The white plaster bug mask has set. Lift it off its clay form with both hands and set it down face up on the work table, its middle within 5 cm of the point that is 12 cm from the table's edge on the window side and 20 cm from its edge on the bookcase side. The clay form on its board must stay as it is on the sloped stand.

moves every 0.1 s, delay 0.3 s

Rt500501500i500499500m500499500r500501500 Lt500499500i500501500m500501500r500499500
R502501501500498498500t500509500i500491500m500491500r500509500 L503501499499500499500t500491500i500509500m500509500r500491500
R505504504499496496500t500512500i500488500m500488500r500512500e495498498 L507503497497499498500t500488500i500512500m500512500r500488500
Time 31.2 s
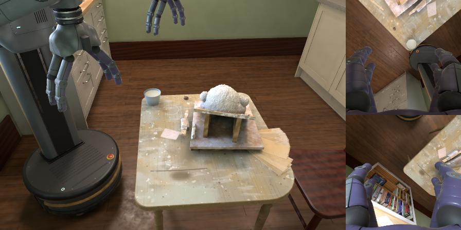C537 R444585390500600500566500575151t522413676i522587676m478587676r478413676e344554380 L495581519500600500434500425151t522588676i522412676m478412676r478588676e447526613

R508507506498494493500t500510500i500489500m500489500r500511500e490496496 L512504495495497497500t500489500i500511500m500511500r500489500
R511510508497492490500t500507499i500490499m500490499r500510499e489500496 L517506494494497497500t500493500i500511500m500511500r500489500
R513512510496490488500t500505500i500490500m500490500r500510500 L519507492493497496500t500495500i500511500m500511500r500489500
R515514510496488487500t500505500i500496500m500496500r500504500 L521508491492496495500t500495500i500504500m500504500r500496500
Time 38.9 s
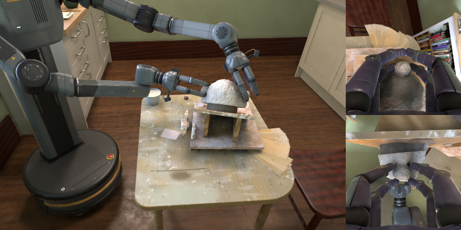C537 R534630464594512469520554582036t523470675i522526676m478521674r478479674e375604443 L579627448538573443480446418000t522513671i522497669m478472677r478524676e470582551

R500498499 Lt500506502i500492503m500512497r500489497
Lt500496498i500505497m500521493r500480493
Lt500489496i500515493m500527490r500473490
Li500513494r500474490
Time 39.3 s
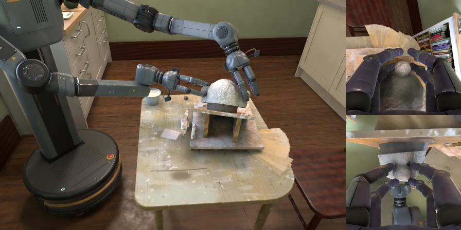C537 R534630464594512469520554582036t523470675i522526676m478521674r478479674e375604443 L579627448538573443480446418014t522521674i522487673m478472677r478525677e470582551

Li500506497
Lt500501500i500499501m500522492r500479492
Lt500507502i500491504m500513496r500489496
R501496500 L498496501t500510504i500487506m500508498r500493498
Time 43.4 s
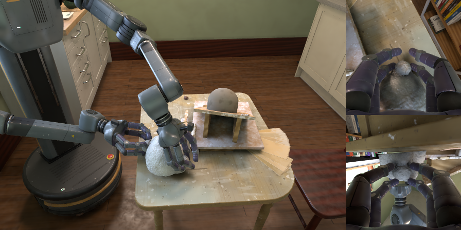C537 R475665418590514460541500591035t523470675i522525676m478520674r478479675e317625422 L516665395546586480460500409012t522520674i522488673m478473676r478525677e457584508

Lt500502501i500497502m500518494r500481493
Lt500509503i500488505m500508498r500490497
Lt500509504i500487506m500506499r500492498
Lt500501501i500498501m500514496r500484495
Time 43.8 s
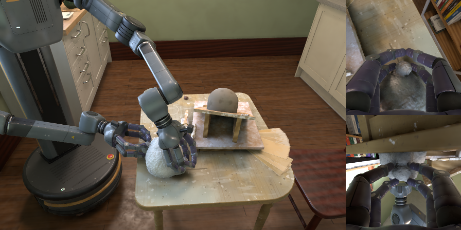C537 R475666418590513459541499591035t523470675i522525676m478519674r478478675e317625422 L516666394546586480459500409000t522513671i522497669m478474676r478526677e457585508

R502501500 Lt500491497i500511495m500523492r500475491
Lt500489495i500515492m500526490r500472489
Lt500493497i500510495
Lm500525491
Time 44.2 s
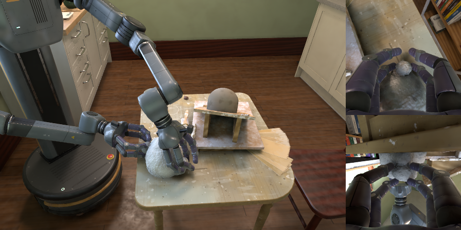C537 R475666418590513459541500591035t523470675i522525676m478519674r478478675e317625422 L516666394546586480459500409011t522519674i522489673m478474676r478526677e457585508

Lt500504502i500495503m500516495r500482494
Lt500510504i500487506m500506499r500492498
Lt500509503i500488505m500507498r500491497
Rt499502499i500497498m500502500r500501499
Rt499493500i500508500m500513502r500490501 Lt500512502i500484503m500496500r500503499
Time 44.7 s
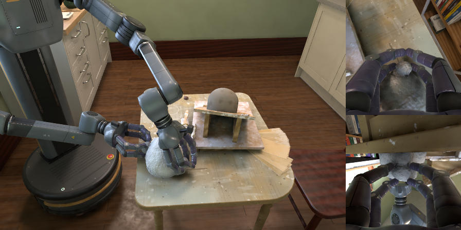C537 R475666418590513459541500591035t523470675i522525676m478519674r478478675e317625422 L516666394546586480459500409001t522515673i522495671m478474676r478526677e457585508

Rt499482501i500523501m500528503r500475502 Lt500526501i500469502m500480500r500520499
Rt499477501i500529501m500532502r500470501 Lt500529500i500464501m500473500r500527499
Rm500523500 Lt500520499i500474499m500478499r500523499
hold
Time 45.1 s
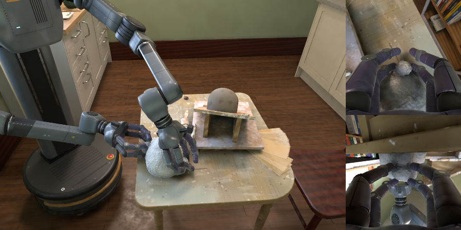C537 R475667418590514460541500591043t522466675i522528675m478526675r478472675e317625422 L516666394546586480459500409032t522529676i522478676m478471676r478528677e457585508

Rt500498500 L500500500
R500500500 Li500498500m500499500
hold
hold
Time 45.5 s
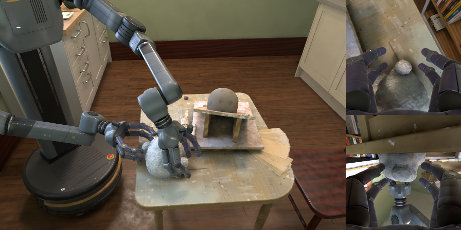C537 R475667418591514460541500591088t522446676i522554676m478553676r478447676e317625422 L515667395546587480459500409088t522554676i522447676m478446676r478554676e457585508

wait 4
R499499500 L500499500
R498496501 L500496500
R495491502 L500491501
R491484504 L500484501
R487477506 L500476500
R484468508 L499467499
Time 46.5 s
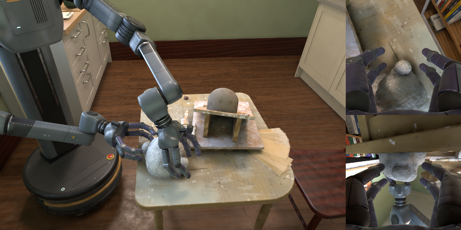C537 R475665418591514460541500591089t522446676i522554676m478554676r478446676e316625422 L515665394546587480459500409090t522554676i522445676m478445676r478554676e458584508

R483462508e480496495 L500461500
R485459507e483495494 L500458500
R489461505e487496495 L500460500
R493468503 L500467500
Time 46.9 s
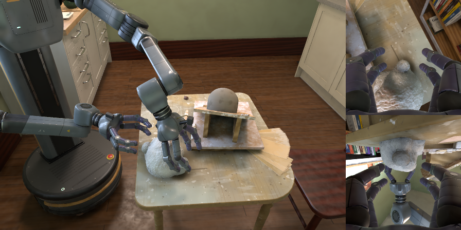C537 R469654421591514460540500592089t522446676i522554676m478554676r478446676e307624420 L515653395546586479459500409090t522554676i522445676m478445676r478554676e461580511

R497476501 L500475500
R499485501 L501485500
R500493500 L501493500
R500498500
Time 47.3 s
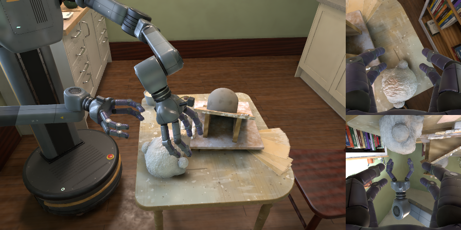C537 R464638423591514460540500592089t522446676i522554676m478554676r478446676e303622418 L515637395546586479459500409090t522554676i522445676m478445676r478554676e464575513

hold
hold
hold
hold
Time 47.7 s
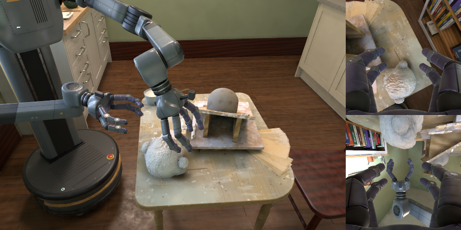C537 R464635423591514460541500591089t522446676i522554676m478554676r478446676e303622418 L515634395546587480459500409090t522554676i522445676m478445676r478554676e464574513

hold
hold
hold
hold
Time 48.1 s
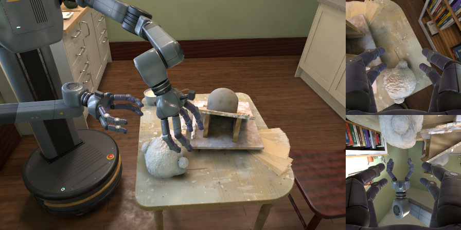C537 R464635423591514460541500591089t522446676i522554676m478554676r478446676e303622418 L515634395546587480459500409090t522554676i522445676m478445676r478554676e464574513

hold
hold
hold
hold
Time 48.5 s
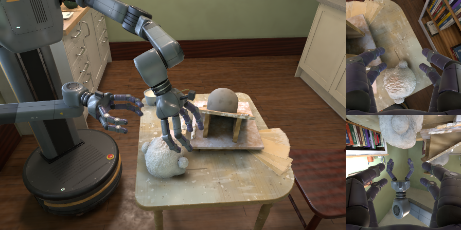C537 R464635423591514460541500591089t522446676i522554676m478554676r478446676e303622418 L515634395546587480459500409090t522554676i522445676m478445676r478554676e464574513

done
